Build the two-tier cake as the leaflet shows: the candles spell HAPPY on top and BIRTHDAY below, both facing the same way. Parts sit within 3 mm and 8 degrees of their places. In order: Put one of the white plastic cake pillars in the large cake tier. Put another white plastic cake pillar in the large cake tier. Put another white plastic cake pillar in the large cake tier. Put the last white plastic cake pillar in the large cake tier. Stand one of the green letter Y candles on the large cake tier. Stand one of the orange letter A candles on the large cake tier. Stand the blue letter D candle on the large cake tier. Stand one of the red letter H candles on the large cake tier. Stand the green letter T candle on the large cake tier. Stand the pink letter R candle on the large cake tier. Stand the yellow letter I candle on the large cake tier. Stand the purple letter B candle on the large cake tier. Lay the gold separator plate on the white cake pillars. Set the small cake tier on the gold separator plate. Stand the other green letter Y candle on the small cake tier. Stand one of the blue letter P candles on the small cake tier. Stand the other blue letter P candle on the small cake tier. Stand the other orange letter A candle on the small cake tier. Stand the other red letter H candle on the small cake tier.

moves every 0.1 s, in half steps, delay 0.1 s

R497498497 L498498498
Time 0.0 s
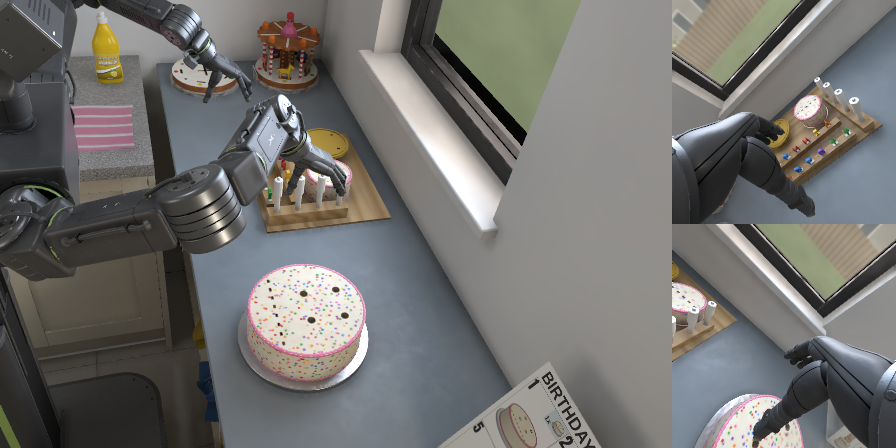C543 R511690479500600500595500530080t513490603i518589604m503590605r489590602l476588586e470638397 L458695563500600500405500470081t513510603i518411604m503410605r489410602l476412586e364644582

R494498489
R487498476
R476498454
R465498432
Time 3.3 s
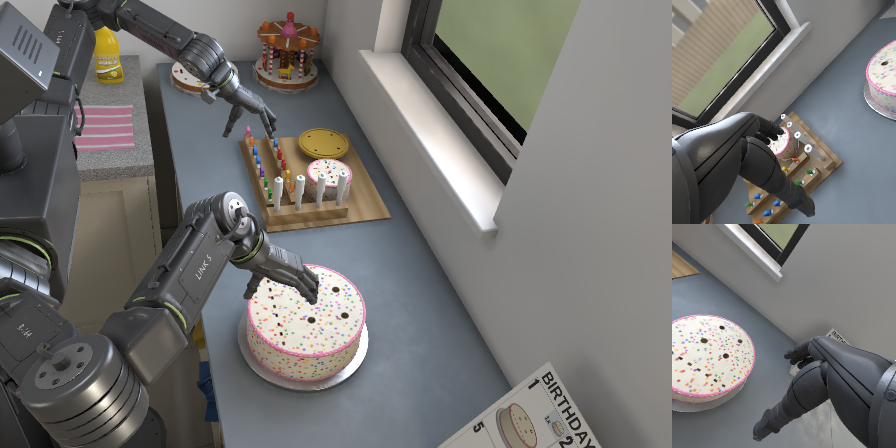C543 R499689401500600501598500518080t513490603i518589604m503590605r489590602l476588586e450643324 L477694520500600501402500482081t513510603i518411604m503410605r489410602l476412586e388644551

B499488492
hold
hold
hold
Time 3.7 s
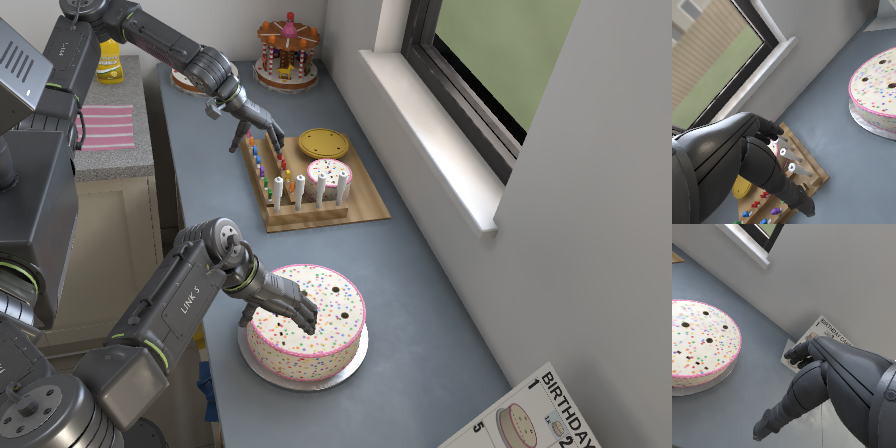C543 R498689396500600500599500516080t513490603i518589604m503590605r489590602l476588586e449643320 L479695515500600500401500484081t513510603i518411604m503410605r489410602l476412586e389644548

hold
hold
hold
hold
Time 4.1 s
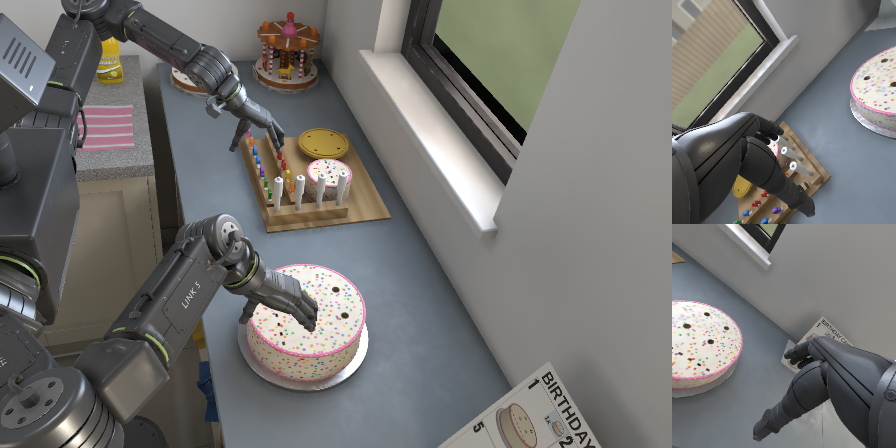C543 R498689395500600500599500515080t513490603i518589604m503590605r489590602l476588586e449643320 L479695514500600500401500484081t513510603i518411604m503410605r489410602l476412586e390644548

hold
hold
hold
hold
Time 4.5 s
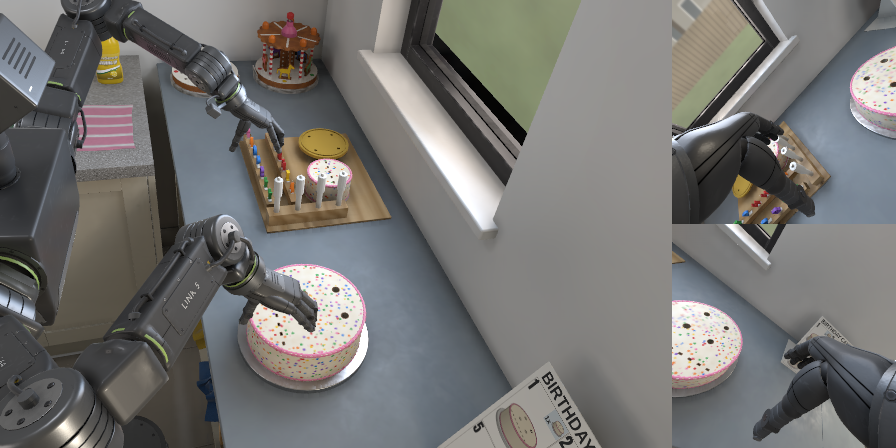C543 R498689396500600500599500516080t513490603i518589604m503590605r489590602l476588586e449643320 L479695515500600500401500484081t513510603i518411604m503410605r489410602l476412586e390644548

hold
Lr500501500
Li501500500r500515501l500505502
Li502500500m501500500r500540492l503528506
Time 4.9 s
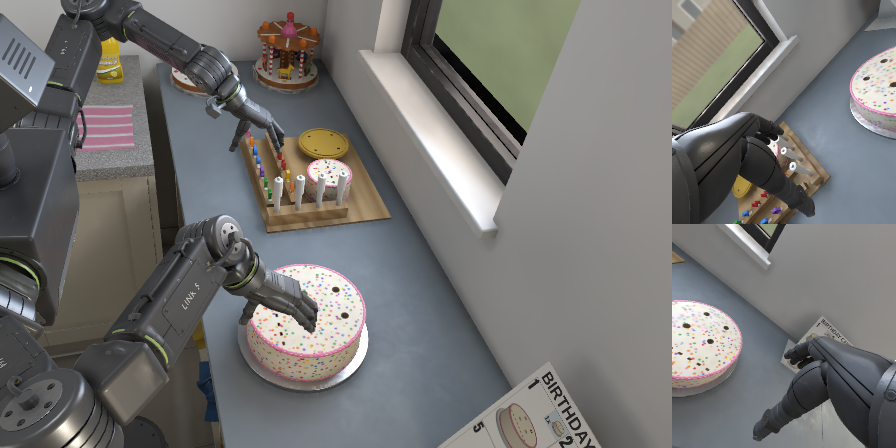C543 R498689395500600500599500516080t513490603i518589604m503590605r489590602l476588586e449643320 L479695515500600500401500484081t513510603i518411604m503410605r489411602l476412586e390644548

Lm502500500r502554468l506550491
Lr502540454l506549467
Lr502518462l502529460
Ll501507473
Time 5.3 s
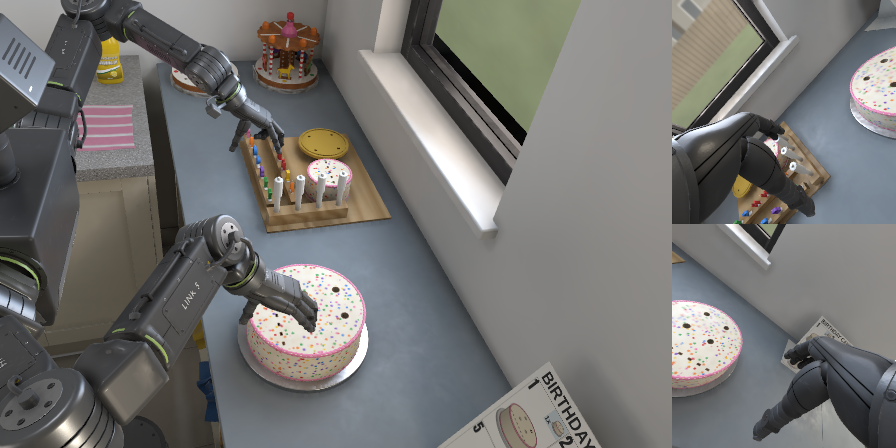C543 R498689396500600500599500516080t513490603i518589604m503590605r489590602l476588586e449643320 L479695515500600500401500484081t513510603i520411604m505410605r491466566l481467569e390644548

Ll501499489
Lr500500498l501499497
L496498501
L495498507500498500500
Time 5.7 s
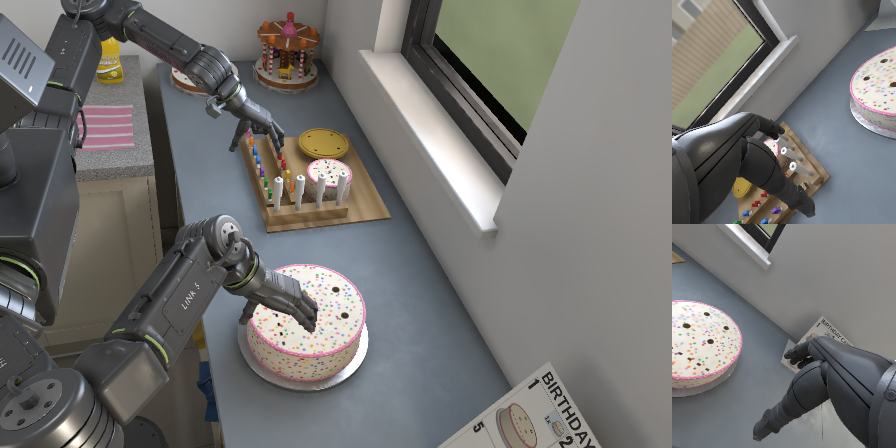C543 R498689396500600500599500516080t513490603i518589604m503590605r489590602l476588586e449643320 L479695515500600500401500484081t513511603i520411604m505410605r492467556l482468551e390644548

L494496518500496498500e492502500
L492494530500494498500e482504502
L489494543498492498500e472508504
L485494552498490498500e466512505
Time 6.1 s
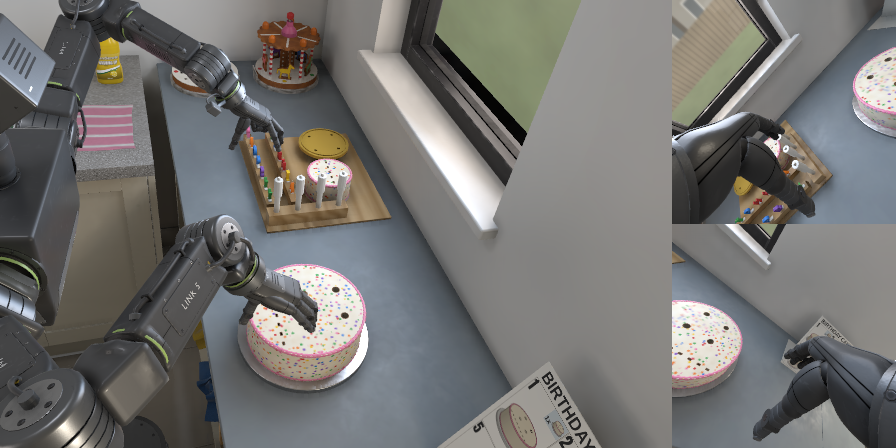C543 R498689396500600500599500516080t513490603i518589604m503590605r489590602l476588586e449643320 L479694518501600499402500482081t513511603i520411604m505410605r492467556l482467551e387645548

L481496561495490497500e460522506
L477498564495490497500e459530509
L477504566493490497500e459534509
L477510564491492498500
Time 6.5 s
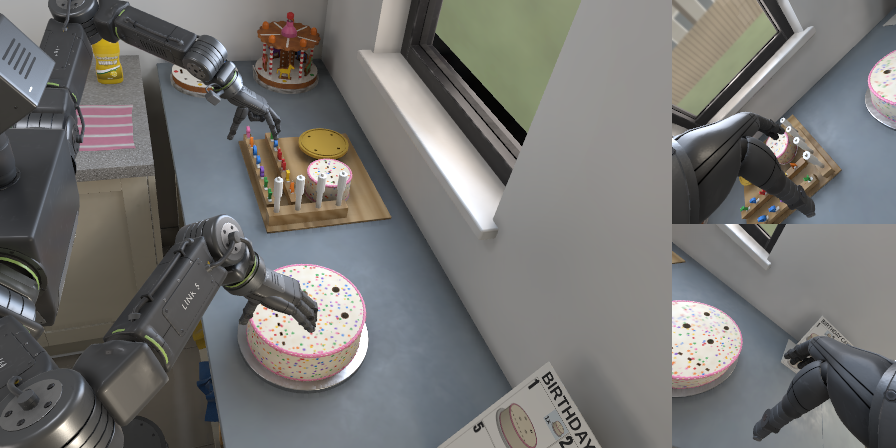C543 R498689396500600500599500516080t513490603i518589604m503590605r489590602l476588586e449643320 L476694528502600496403501477081t513511603i520411604m505410605r492467556l482467551e380650550

L480516558489494496500e465550510
L484522548487498497500e472556510
L490528539485502497500e486564511
L498534527485506497500e494566511
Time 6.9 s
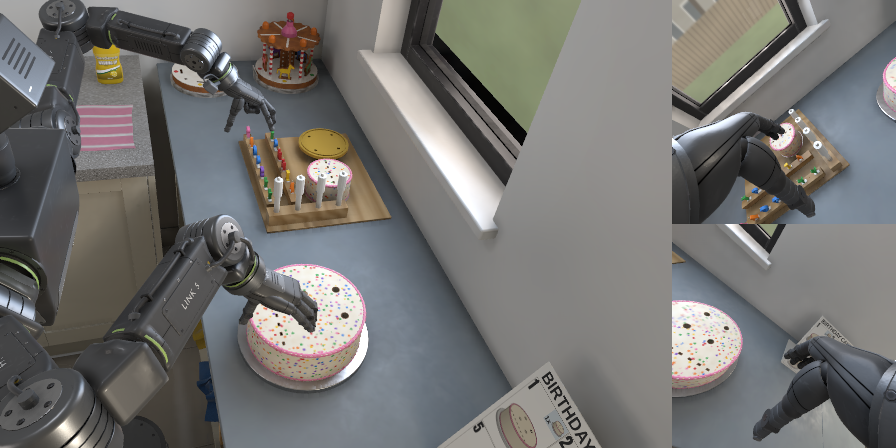C543 R498689396500600500599500516080t513490603i518589604m503590605r489590602l476588586e449643320 L473697537504599489404502474081t513511603i520411604m505410605r492467556l482467551e374658551

L509536512487512499500e509568512
L518536498489516498500e523564513
L528532486491520498500e533556511
L534526476493524497500
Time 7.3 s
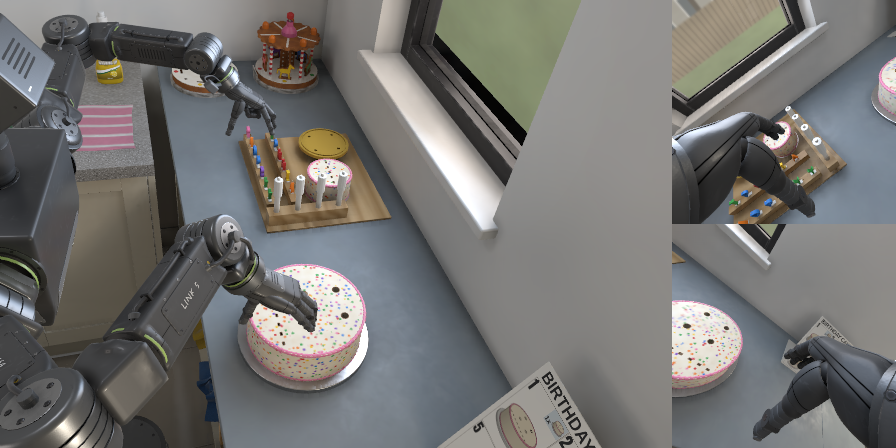C543 R498689396500600500599500516080t513490603i518589604m503590605r489590602l476588586e449643320 L475703540505598481402501480081t513511603i520411604m505410605r492467556l482467551e376669553

L539520471498528498500
Re501500504 L542514468502528498500e554526505
L542508466506528499500e556514502
Re500496500 L542500468510530498500e557496500
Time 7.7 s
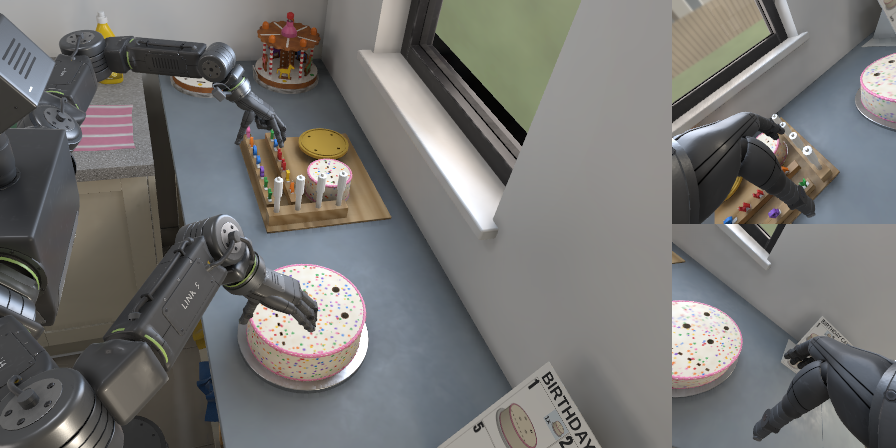C543 R498689396500600500599500516080t513490603i518589604m503590605r489590602l476588586e449643320 L481706535503598479400501495081t513511603i520411604m505410605r492467556l482467551e384674554

Re500500500 L541494471514528499500e555486498
L536486478516526499500e548480496
L530482485518522498500e542474495
L525480491518520498500e536470494
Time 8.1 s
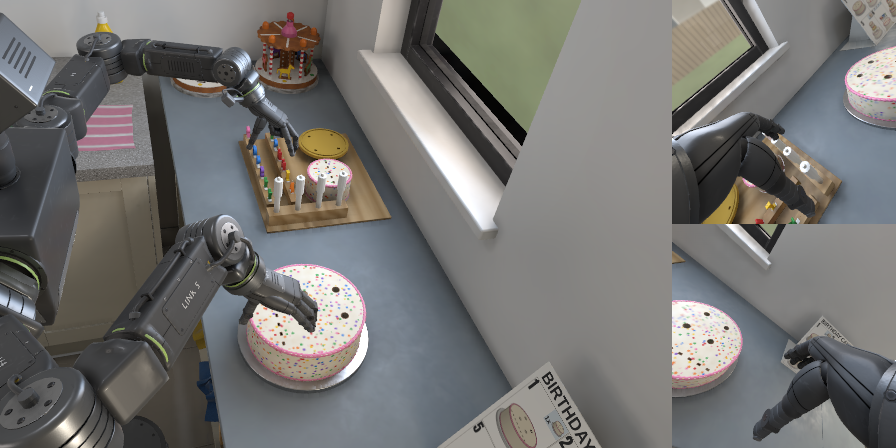C543 R498689396500600500599500515080t513490603i518589604m503590605r489590602l476588586e449643320 L488706531500599486401502511081t513511603i520411604m505410605r492467556l482467551e393671554

L518482496516516499500e527466494
L515482501516512499500e523470495
L511482504514510499500e517472494
L507484503512508499500
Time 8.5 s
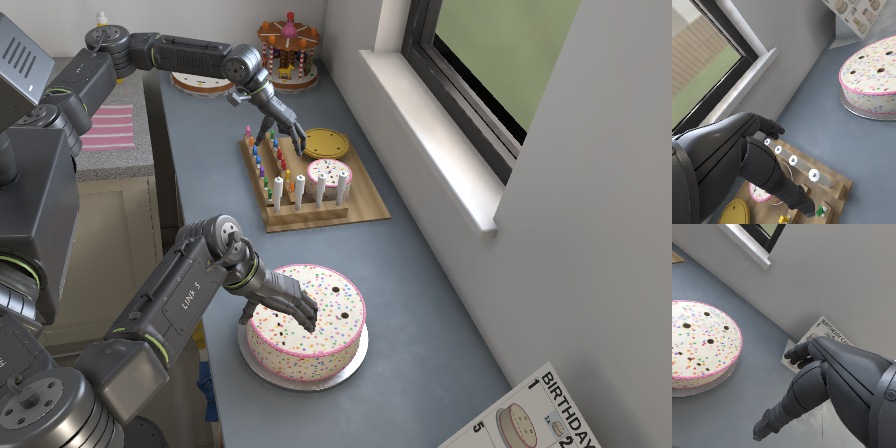C543 R498689396500600500599500516080t513490603i518589604m503590605r489590602l476588586e449643320 L492703531500600495402501520081t513511603i520411604m505410605r492467556l482467551e396666553

L505488503
L500492502
hold
hold
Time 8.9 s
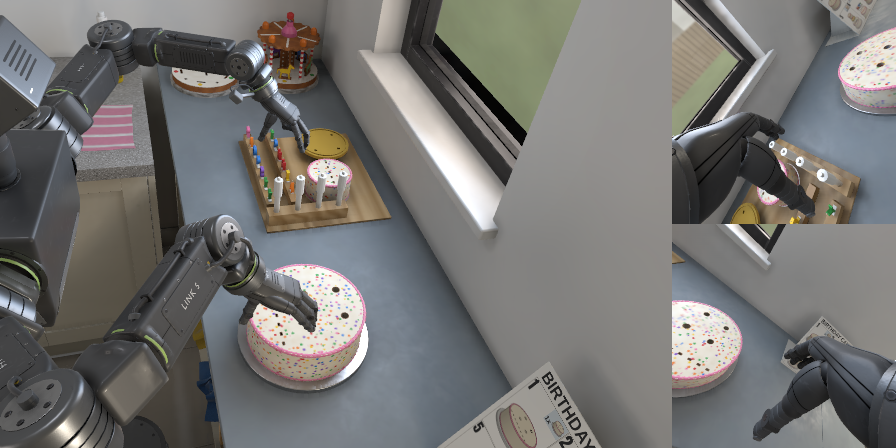C543 R498689396500600500599500516080t513490603i518589604m503590605r489590602l476588586e449643320 L493701532500600499403500523081t513511603i520411604m505410605r492467556l482467551e397665552

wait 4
L497498497
L495496497
hold
hold
L498498498
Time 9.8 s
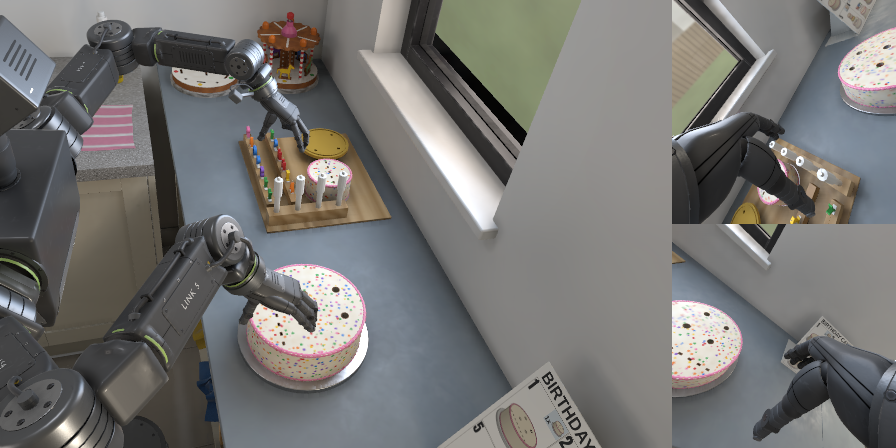C543 R498689396500600500599500516080t513490603i518589604m503590605r489590602l476588586e449643320 L492701532500600499403500523081t513511603i520411604m505410605r492467556l482467551e397665553

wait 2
L498516498t500495501i500508501m500505500
L498538498t500490501i500513501m500511500
L498568498t500489501i500514501m500512500
L498586498t500487500i500511500m500512500
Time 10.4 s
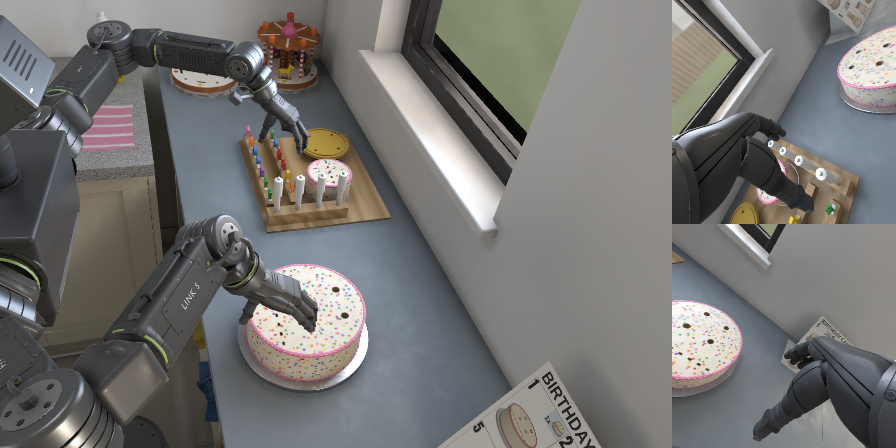C543 R498689396500600500599500516080t513490603i518589604m503590605r489590602l476588586e449643320 L492705532500600500403500523072t513504604i520421605m505418605r492467556l482467551e397666553

L498588498t500488500i500511500m500512500
L498576498t500488500i500511500m500512500
L497552497t500488500i500506500m500512500e506500499
L497528497t500495500i500505500m500505500e506500501
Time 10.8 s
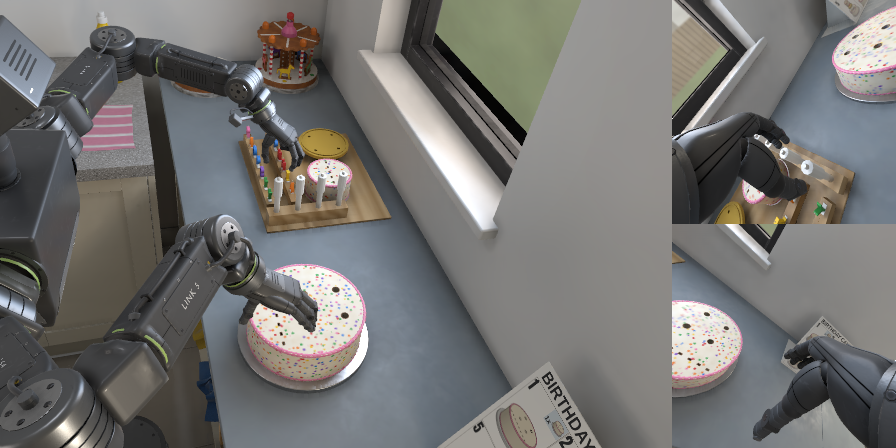C543 R498689396500600500599500516080t513490603i518589604m503590605r489590602l476588586e449643320 L493719532500600500403500523044t513490605i520434606m505432605r492467556l482467551e397669553

L497510497t500497500i500503500m500504500e504496499
Lt500501500i500501500m500501500
Lt500492499i500504499m500505499r500500499l500500499
Lt500499500i500501500m500501500r500499500
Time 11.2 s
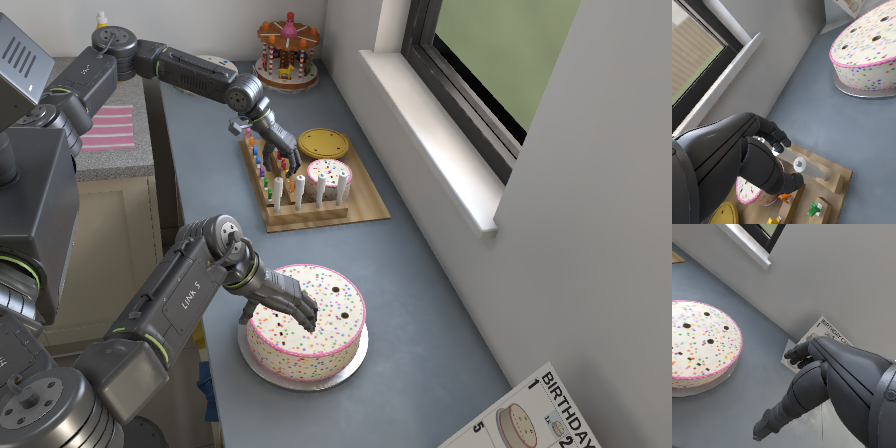C543 R498689396500600500599500516080t513490603i518589604m503590605r489590602l476588586e449643320 L492721532500600499403500523036t513486605i520437606m505437605r492467556l482467551e397669553

Lt500494499i500504499m500503499
Lt500501500i500499500m500499500
L498504498502500500500t500499500i500501500m500501500
L498516498t500496500i500502500m500502500r500500499
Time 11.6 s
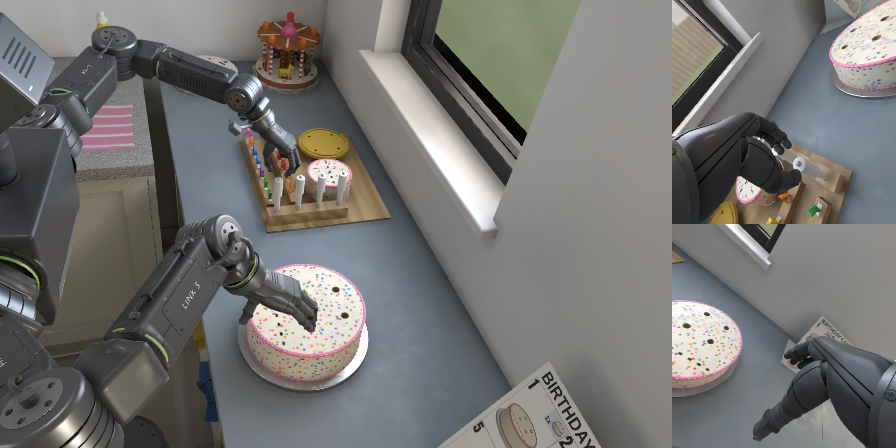C543 R498689396500600500599500516080t513490603i518589604m503590605r489590602l476588586e449643320 L492721532500600500403500523030t513482604i520440605m505439605r492466556l482467550e397669553

L500534498t500500501i500499500m500499500r500501500
L500552498t500495500i500502500m500502500r500500499
L498558498t500501500i500500501m500500501r500500501
L498556500
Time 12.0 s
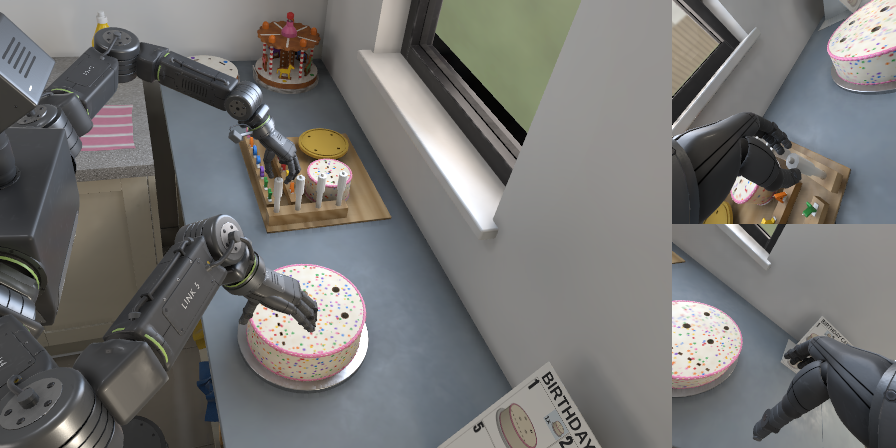C543 R498689396500600500599500516080t513490603i518589604m503590605r489590602l476588586e449643320 L493729532500600500403500523025t513478604i520441605m505441605r492466555l482467550e399670553

L498544500t500496500i500504500m500504500
L498528498t500496500i500507500m500506500
L498514498
Lt500496500i500506500m500505500
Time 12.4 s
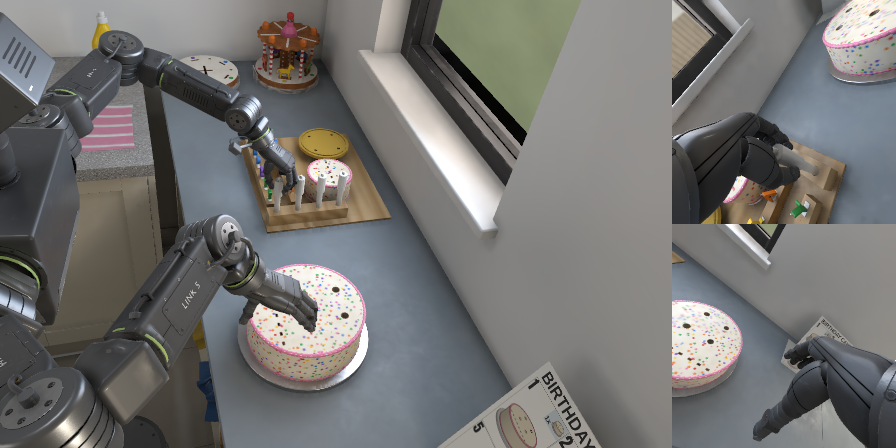C543 R498689396500600500599500516080t513490603i518589604m503590605r489590602l476588586e449643320 L493735532500600500403500523018t513476604i520446606m505446605r492466556l482467550e400671553

Lt500501500i500501499m500505500
L498500498m500506500
Lt500497499i500504499m500501499
Lt501490498i500506499m500501498r500500498l500500499
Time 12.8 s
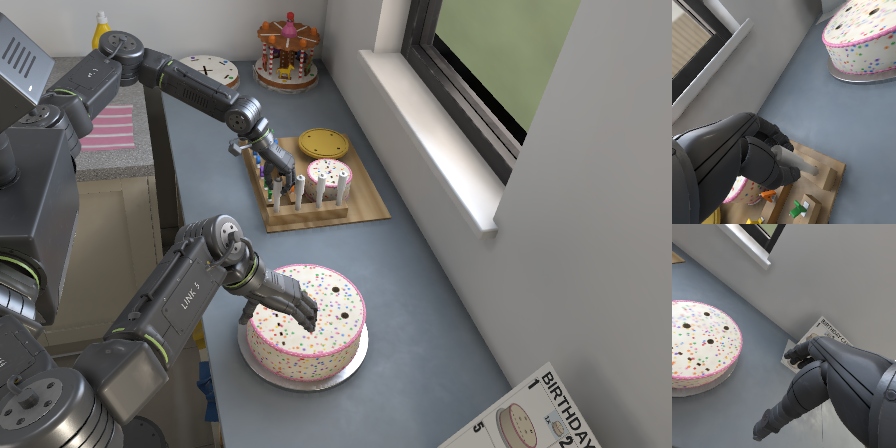C543 R498689396500600500599500516080t513490603i518589604m503590605r489590602l476588586e449643320 L493735532500600500403500523017t513478605i520447605m505450606r492466556l482467550e400671553

Ll500500498
Lt501490498i499505499m500502499r500500497l501500498
Li498506498m500503499l501500498
Lr500500498l501499498
Li499507498m500504499r500500498
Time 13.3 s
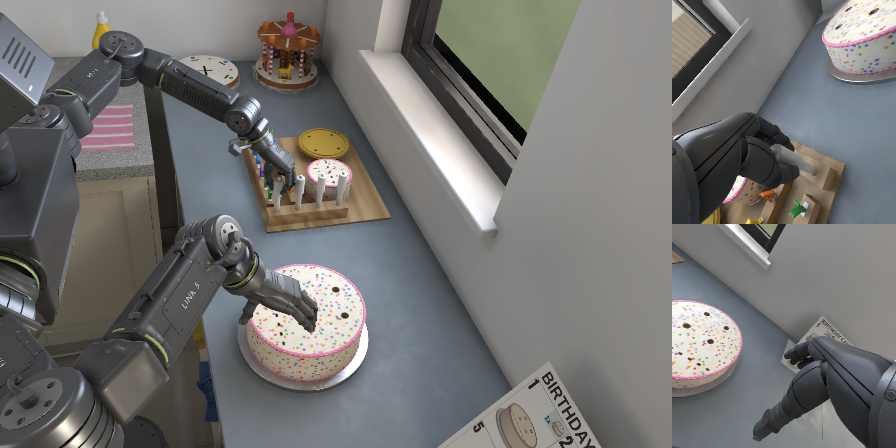C543 R498689396500600500599500516080t513490603i518589604m503590605r489590602l476588586e449643320 L493735532500600500403500523015t513476605i520448606m505448605r492466552l483467547e400671553

Lt501490497r500500498l500500498
Lr500500498l500500498
Lr500500498
L498496498i498507498r500500498l500499498
L498482498r500500498
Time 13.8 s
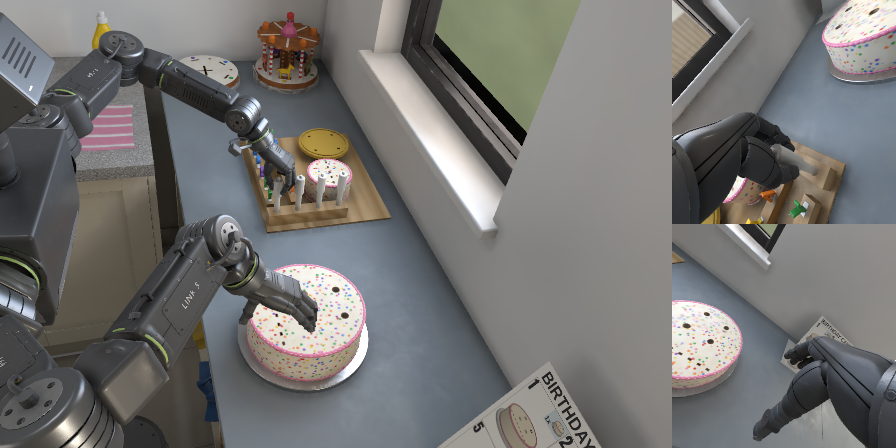C543 R498689396500600500599500516080t513490603i518589604m503590605r489590602l476588586e449643320 L493735532500600500403500523015t513475604i521448606m505448605r492466550l482466544e400671553

L498464498t502489497r500499498
L498444498l500499499
L499428496i499508497
L503410487r499499499
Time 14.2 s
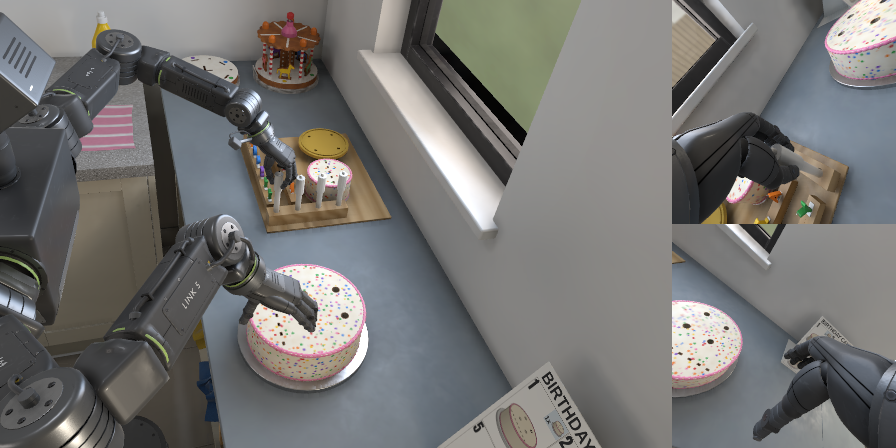C543 R498689396500600500599500516080t513490603i518589604m503590605r489590602l476588586e449643320 L493727532500600500403500523015t513475604i520448606m505449605r492465548l482465543e398670553

L510398471
L524404440t502488497e537464490
L538424410m500504498r500499499e560456483
L547450387e578454475
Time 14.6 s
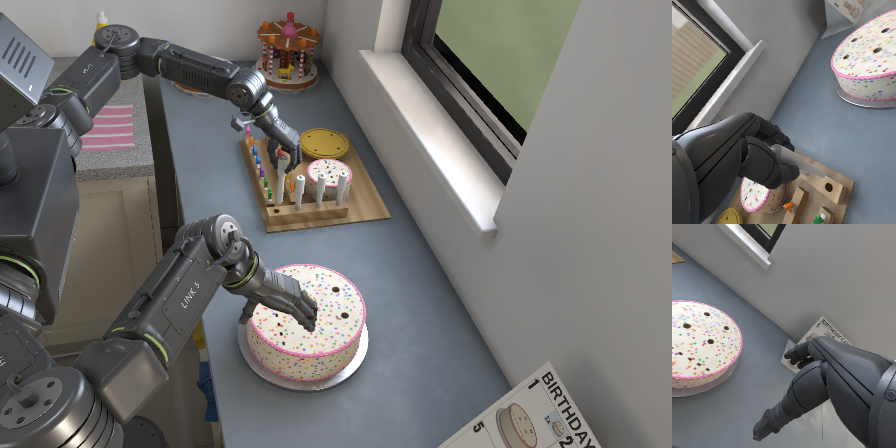C543 R498689396500600500599500515080t513490603i518589604m503590605r489590602l476588586e449643320 L496712524500600500403500523014t513475604i520448605m505449605r491465547l482465543e402665552

L553472374e593456466
L554486370
L555490367
L555492367
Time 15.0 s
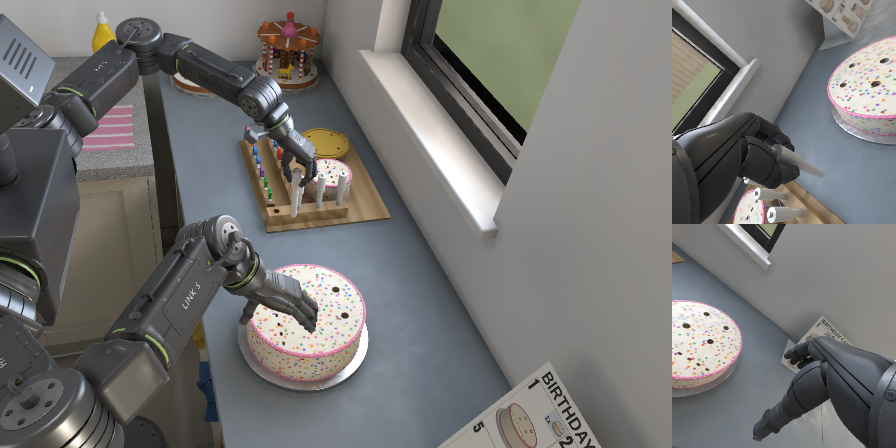C543 R498689396500600500599500515080t513490603i518589604m503590605r489590602l476588586e449643320 L505709504500600501403500523014t513476604i520448605m505449605r491464547l482465543e417659546

L555494365
L553494366e600474425
L555492367e597474418
L553494368e593478410
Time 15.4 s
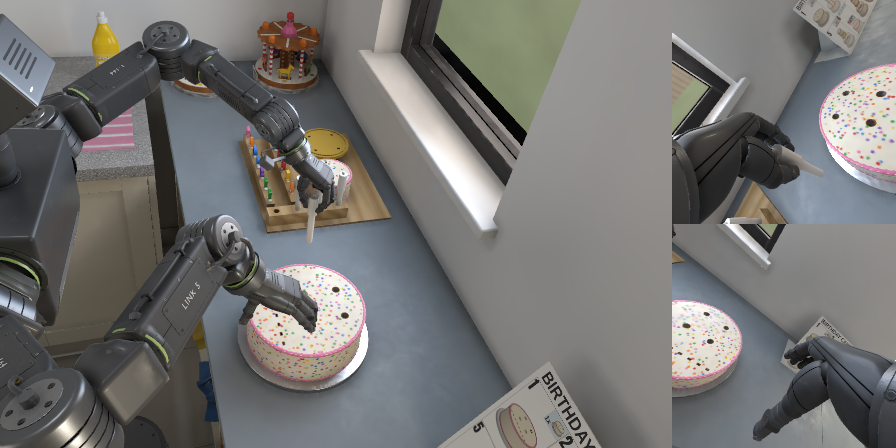C543 R498689396500600500599500515080t513490603i518589604m503590605r489590602l476588586e449643320 L515708482500600501403499523014t513476604i520448605m505449605r491464547l482465543e434654534

L553494368e590486403
L553494368e584492396
L556492369e578498389
L554492372e571500384
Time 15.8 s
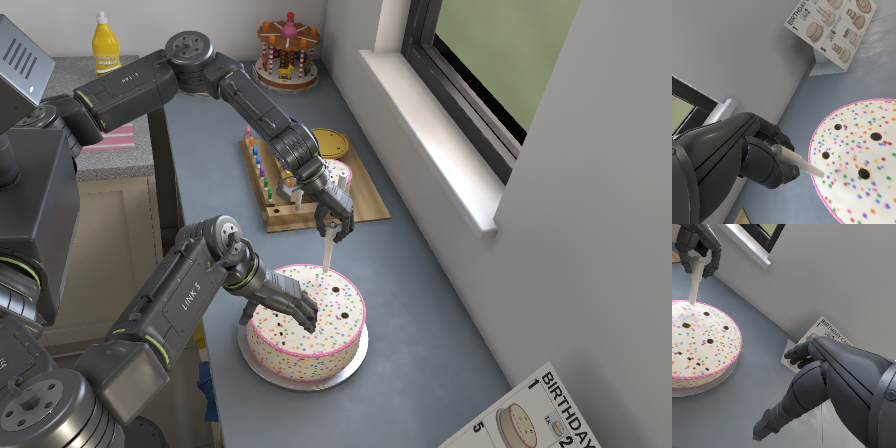C543 R498689395500600500599500515080t513490603i518589604m503590605r489590602l476588586e449643320 L524707460500600501403499523014t513476604i520448605m505449605r491464547l482465543e448652518

L550496379
L539508404
L526518433
L513520466
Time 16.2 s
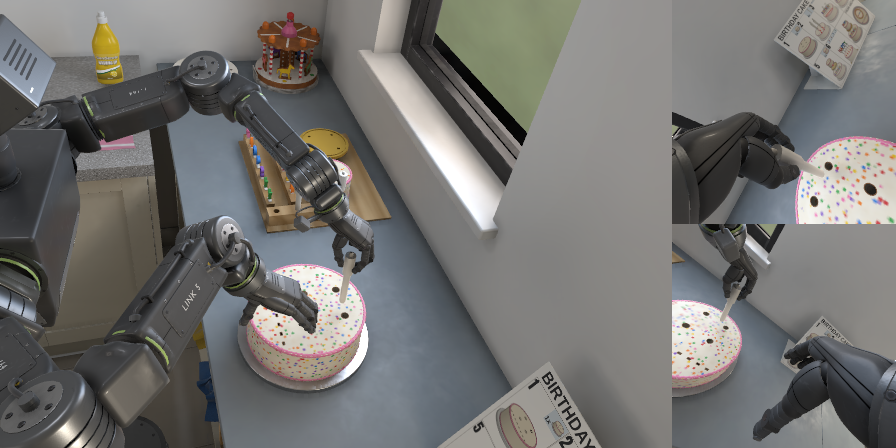C543 R498689395500600500599500515080t513490603i518589604m503590605r489590602l476588586e449643320 L532708442499600501403499523014t513476604i520448605m505449605r491464547l482465543e456653502

L506516489
hold
Li498509497m500503499
hold
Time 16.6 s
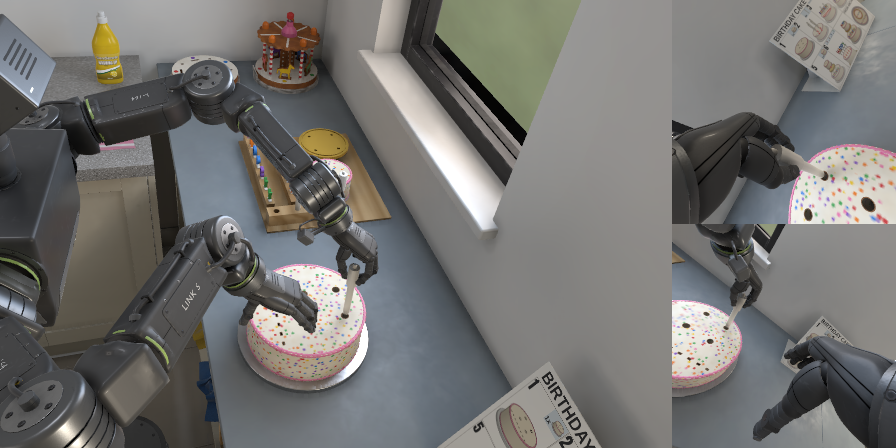C543 R498689395500600500599500516080t513490603i518589604m503590605r489590602l476588586e449643320 L533710441500600500403500523014t513476604i520448605m506449605r491464547l482465543e457655500

hold
L496498501
hold
L498502502
L499508506498500502500
L501516506497500505500
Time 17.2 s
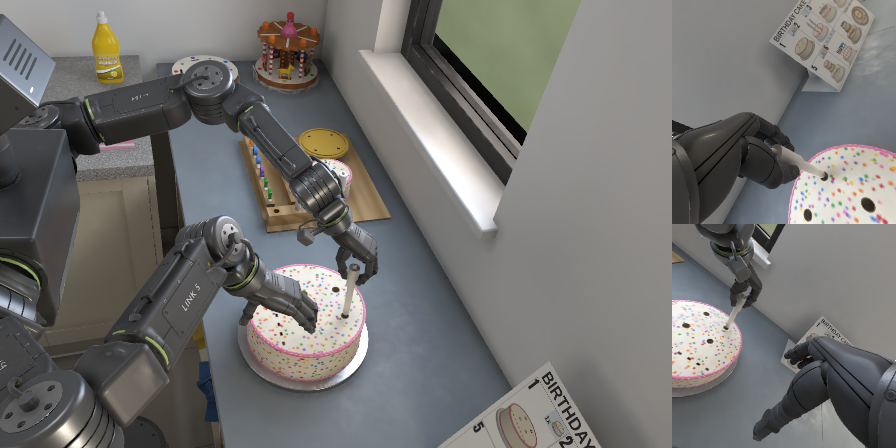C543 R498689395500600500599500516080t513490603i518589604m503590605r489590602l476588586e449643320 L533711441500600500403500523014t513476604i520448605m506449605r491464547l482465543e457655500

L499524506
L499536504
L497550503
L496564501
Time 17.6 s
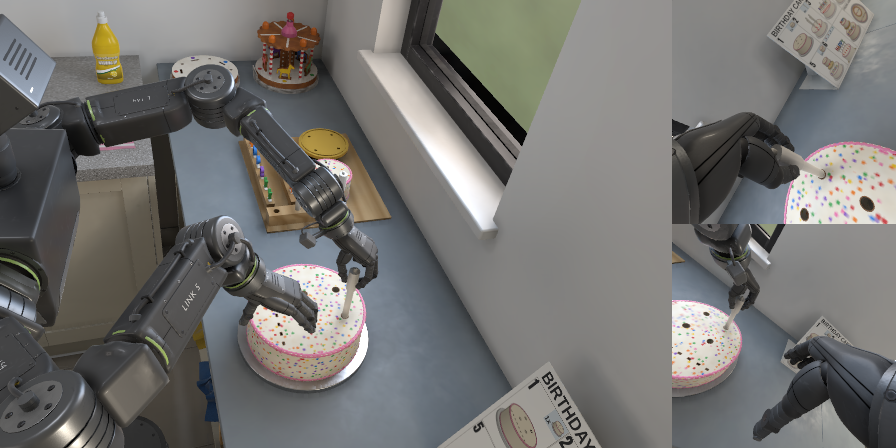C543 R498689395500600500599500516080t513490603i518589604m503590605r489590602l476588586e449643320 L533715441498600499403498523014t513476604i520448605m506449605r491464547l482465543e458659500

L496578501e509536492
L496580501
L498572502
L498554502t501494499i499505499m500501500
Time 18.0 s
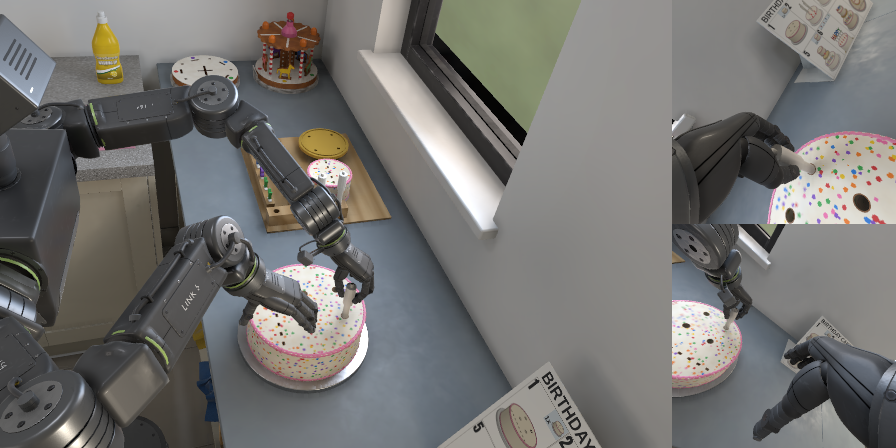C543 R498689395500600500599500516080t513490603i518589604m503590605r489590602l476588586e449643320 L533728441498600499403498523014t513476604i520448605m506449605r491464547l482465543e459664499

L497536503t500499500i500499500m500500501
L496520501t500501500m500499500
Lt500501500i500498500m500498500
Lt500502500i500498500m500497500
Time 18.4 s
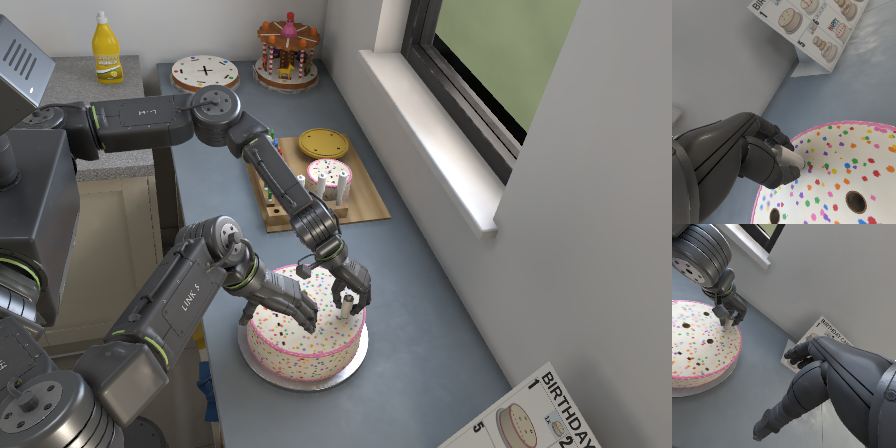C543 R498689395500600500599500516080t513490603i518589604m503590605r489590602l476588586e449643320 L533734441498600499403498523017t513477605i520447606m506448606r491464547l482465543e460667499

Lt500503500i500497500m500497500
Lt500507500i500492500m500492500r500501503l500501503
L498498502t500505500
Lr500502506l500502505
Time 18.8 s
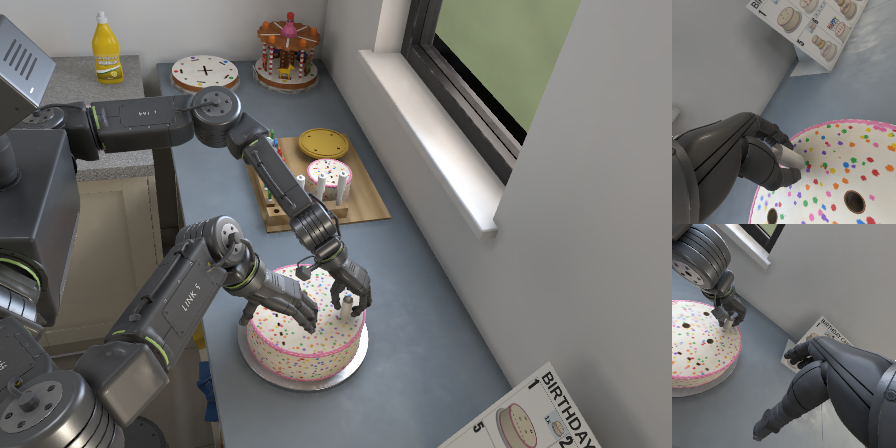C543 R498689395500600500599500516080t513490603i518589604m503590605r489590602l476588586e449643320 L533734441498600499403498523027t513482605i520442606m506442605r492465548l482466544e460667499

hold
Lr500500503l500500503
Lr500500502l501500501
L496498501r500500502l501500501
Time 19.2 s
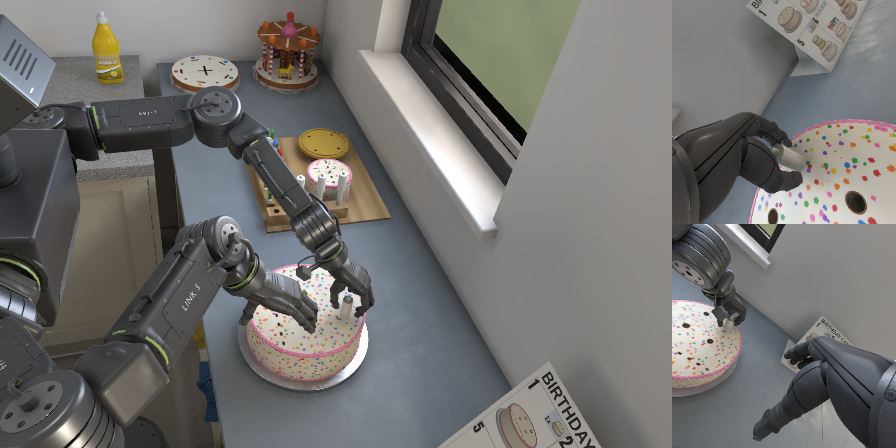C543 R498689395500600500599500516080t513490603i518589604m503590605r489590602l476588586e449643320 L533734441498600499403498523033t513484605i520438606m506439606r492466554l482467549e460667499

Ll501500501
L496488501l500500501
L496470501r500500501l500500501
L497440505
L494408511e490454512
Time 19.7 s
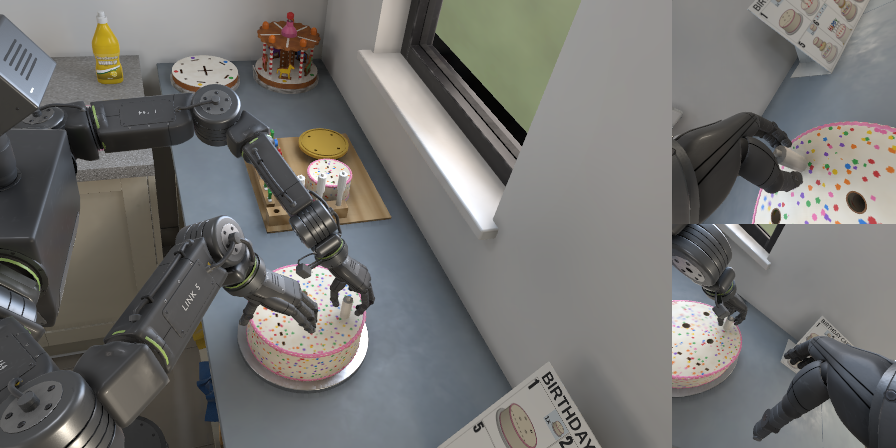C543 R498689395500600500599500516080t513490603i518589604m503590605r489590602l476588586e449643320 L533730441498600499403498523033t513484605i520438606m506439606r492466555l482467550e459665499

L488392531e480444531
L479394562e469442554
L469416593
L462448619500500500500
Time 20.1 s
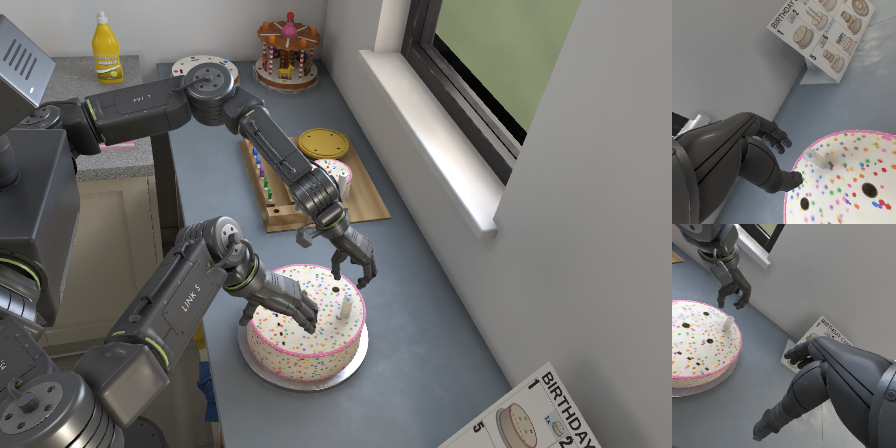C543 R498689395500600500599500516080t513490603i518589604m503590605r489590602l476588586e449643320 L531714449498600499403499523033t513484605i520438606m506439606r492466555l482467550e455656507

L459480634
L457500640500500500500e434502600
L455508643
L455512643502500500500
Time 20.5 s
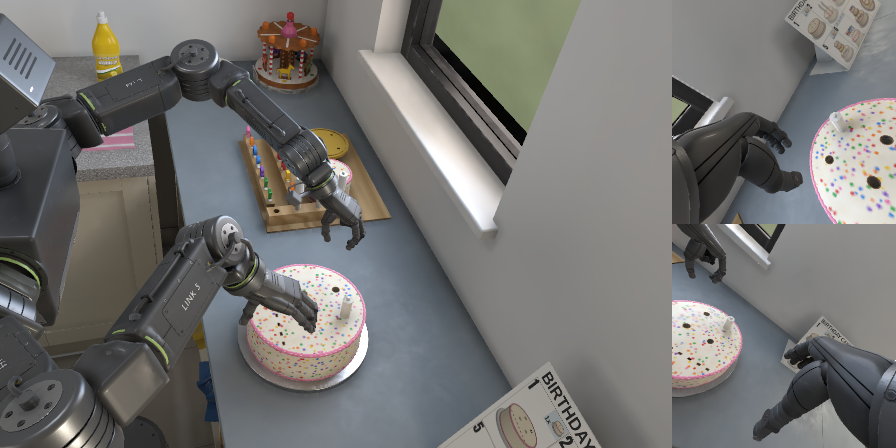C543 R498689395500600500599500516080t513490603i518589604m503590605r489590602l476588586e449643320 L525712471499600499403499523033t513484605i520438606m506439606r492466555l482467550e444655525

L455512641
L455512641
L455512641e422522566
L457512640e422520558
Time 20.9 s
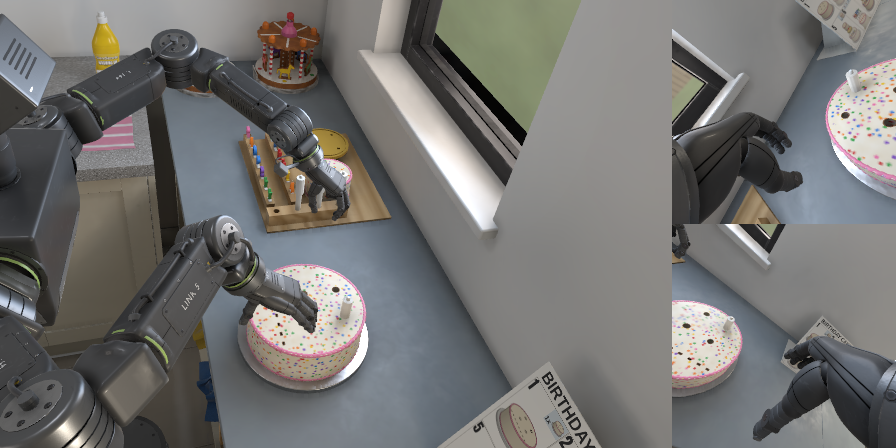C543 R498689395500600500599500516080t513490603i518589604m503590605r489590602l476588586e449643320 L518714495499600500403499523033t513484605i520438606m506439606r492466555l482467550e431659538

L457512640e423522551
L456512638502500500500e426524545
L456512638e430524538
L458512636
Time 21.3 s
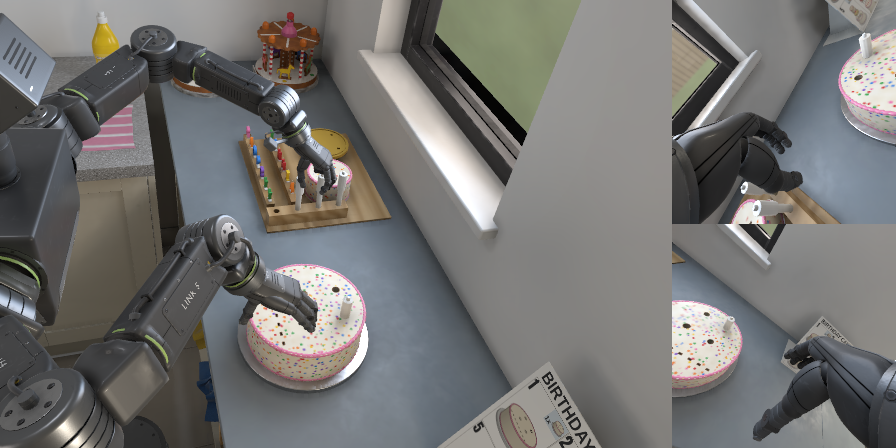C543 R498689396500600500599500516080t513490603i518589604m503590605r489590602l476588586e449643320 L511716518500600500403500523033t513484605i520438606m506439606r492466555l482467550e418663546

L462514619
L470520590
L482522557
L489520527
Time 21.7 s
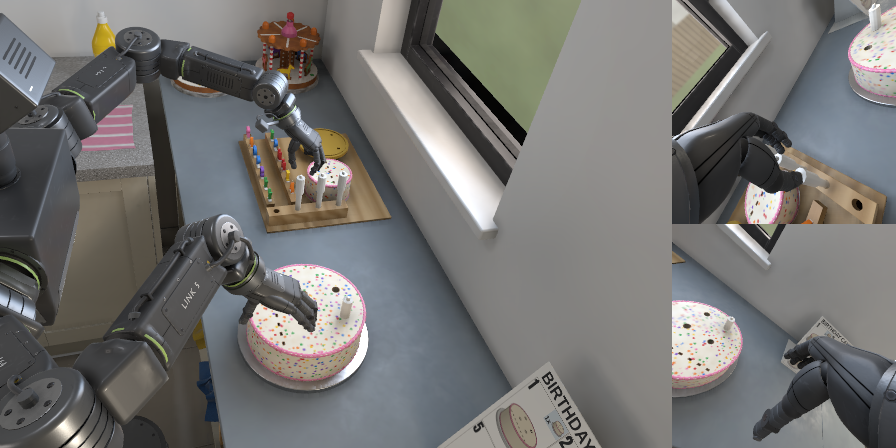C543 R498689396500600500599500516080t513490603i518589604m503590605r489590602l476588586e449643320 L506719535499600500403500523033t513484605i520438606m506439606r492466555l482467550e410667550

L496512509
hold
hold
L498498498500500498500
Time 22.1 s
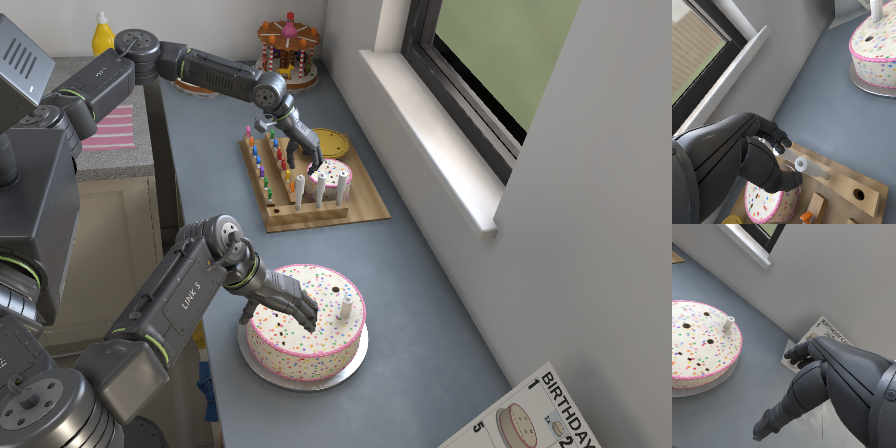C543 R498689396500600500599500516080t513490603i518589604m503590605r489590602l476588586e449643320 L506721536499600500403499523033t513484605i520438606m506439606r492466555l482467550e410667550

hold
hold
L497512497t500498500i500501500m500501500
L499526496t500493499i499504499m500503499r500500499
L499546496500502500500t500497500i500503500m500502500r500501500
